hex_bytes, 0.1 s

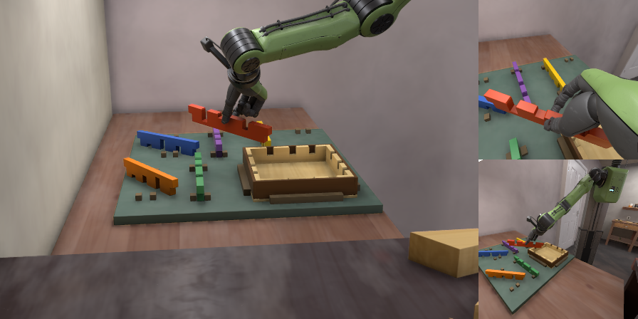R -21 342 1376, -39 88 26, 61 3 79, 0, tips 23 38 126, 23 62 124, 6 43 74, -10 41 66. Base. Camera 483, 0 30 95, 100 1 0

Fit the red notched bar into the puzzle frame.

8067F27E18647F272CFFF800800800800800800800800800800800800800800800
